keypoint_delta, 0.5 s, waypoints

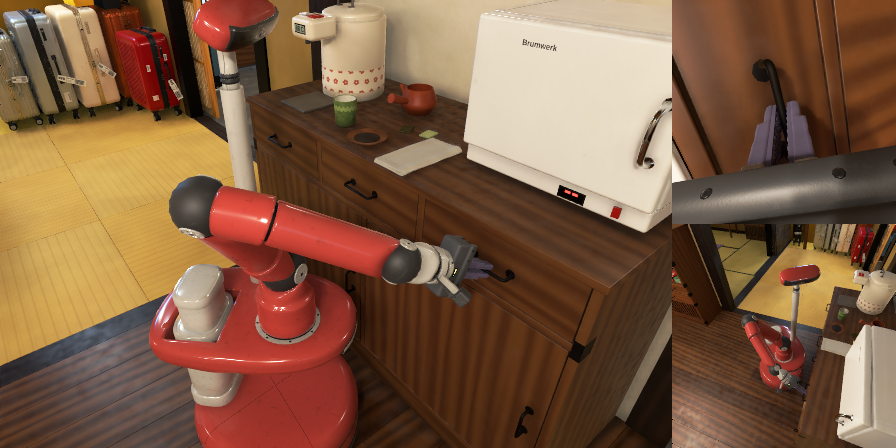R 281 596 730, 82 41 39, -34 91 -25, 8. Camera 655, -1 55 83, 100 2 0

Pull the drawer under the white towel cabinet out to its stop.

R486500490497507497503493501
